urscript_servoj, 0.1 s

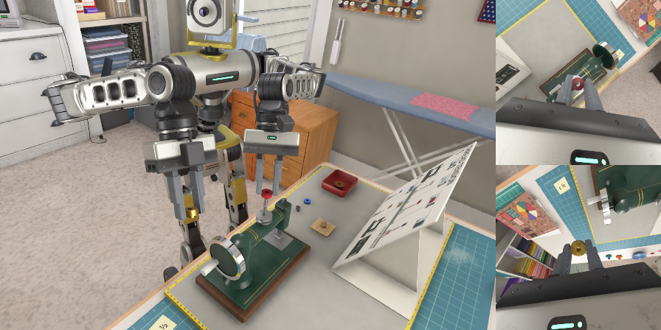R joints 104 50 -83 80 -102 88 -161, 585 -333 1158, 44 -9 -89, -12 98 -16, 27. L joints 96 -10 -77 52 -106 77 27, 565 -150 1119, 39 -28 -87, -58 -81 0, 23. Torso joints 446. Base. Camera 967 -491 1519, -68 49 -55, 55 83 6
servoj([1.8099, 0.8734, -1.4496, 1.3934, -1.7806, 1.5442, -2.8050]) # right
rq_move(193) # right
servoj([1.6801, -0.1792, -1.3389, 0.9121, -1.8454, 1.3502, 0.4735]) # left
rq_move(202) # left
set_torso([0.446])
set_base([0.000, 0.000, 0.0000])

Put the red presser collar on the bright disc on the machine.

rq_move(214) # right
servoj([1.6744, -0.1832, -1.3431, 0.9062, -1.8521, 1.3398, 0.4737]) # left
rq_move(211) # left
set_base([0.000, 0.000, 0.0001])
